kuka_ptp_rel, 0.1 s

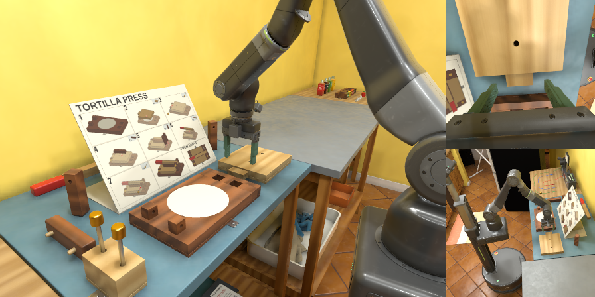R joints 16 46 86 0 48 81, 535 -203 74, -1 0 -100, -99 11 1, 84. Torso joints 503. Base. Camera 202 556 429, 43 -82 -37, -88 -47 2

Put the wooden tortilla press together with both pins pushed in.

; hold
